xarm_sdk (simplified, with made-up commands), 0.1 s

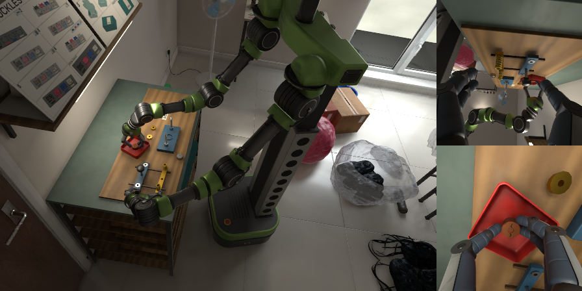R 704 -59 918, -1 0 -100, -100 -3 1, 26, tips 0 -21 145, 12 20 147, -12 24 147. L 645 282 1004, -22 -68 -70, 95 -30 0, 107, tips 0 63 145, 12 -61 146, -12 -61 147. Base. Camera 558 919 2082, -19 -62 -76, -98 17 11
right.set_servo_cartesian([704.0, -58.6, 918.2, 179.6, -0.2, -88.1])
right.set_gripper_position(174)
right.move_thumb(0.0, -21.1, 144.7)
right.move_index(11.5, 19.6, 146.5)
right.move_middle(-11.5, 24.3, 147.0)
left.set_servo_cartesian([644.9, 282.0, 1004.4, 179.9, 45.8, 72.4])
left.set_gripper_position(720)
left.move_thumb(0.0, 62.9, 145.0)
left.move_index(11.5, -61.3, 146.4)
left.move_middle(-11.5, -60.9, 146.6)
base.move(0.0, 0.0, 0.0)

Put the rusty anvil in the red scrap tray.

right.set_servo_cartesian([703.9, -58.2, 927.7, 179.5, -0.2, -88.1])
right.set_gripper_position(234)
right.move_thumb(0.0, -27.1, 144.7)
right.move_index(11.5, 26.1, 146.6)
right.move_middle(-11.5, 29.8, 147.0)
left.set_servo_cartesian([645.0, 281.9, 1004.4, 180.0, 45.7, 72.4])
left.set_gripper_position(721)
left.move_thumb(0.0, 63.6, 144.8)
left.move_index(11.5, -61.0, 146.4)
left.move_middle(-11.5, -60.8, 146.7)
base.move(-0.1, -0.1, 0.0)
